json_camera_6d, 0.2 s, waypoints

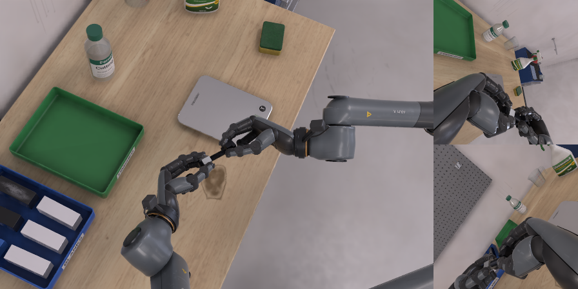R 26 8 1077, -87 46 -15, -45 -67 59, 7, tips 17 37 123, 25 61 124, 6 60 124, -14 43 57. L -27 40 1062, 83 -48 30, 51 42 -75, 13, tips 17 -32 123, 25 -63 125, 6 -58 124, -14 -42 56. Camera 1223, 8 -44 -89
{"right": {"position": [0.026, 0.008, 1.077], "rotation": [-0.169, -0.584, -0.794, -0.454, -0.669, 0.588], "gripper": 0.007, "thumb": [0.017, 0.037, 0.123], "index": [0.025, 0.061, 0.124], "middle": [0.006, 0.060, 0.124], "ring": [-0.014, 0.043, 0.057]}, "left": {"position": [-0.027, 0.040, 1.062], "rotation": [-0.229, -0.770, -0.595, 0.514, 0.424, -0.746], "gripper": 0.013, "thumb": [0.017, -0.032, 0.123], "index": [0.025, -0.063, 0.125], "middle": [0.006, -0.058, 0.124], "ring": [-0.014, -0.042, 0.056]}}

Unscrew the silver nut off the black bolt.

{"right": {"position": [0.026, 0.007, 1.077], "rotation": [-0.242, -0.671, -0.700, -0.436, -0.570, 0.697], "gripper": 0.000, "thumb": [0.020, 0.059, 0.113], "index": [0.025, 0.048, 0.120], "middle": [0.006, 0.049, 0.119], "ring": [-0.013, 0.043, 0.057]}, "left": {"position": [-0.027, 0.040, 1.062], "rotation": [-0.166, -0.713, -0.681, 0.536, 0.515, -0.669], "gripper": 0.015, "thumb": [0.017, -0.030, 0.123], "index": [0.025, -0.063, 0.125], "middle": [0.006, -0.059, 0.124], "ring": [-0.013, -0.042, 0.057]}}
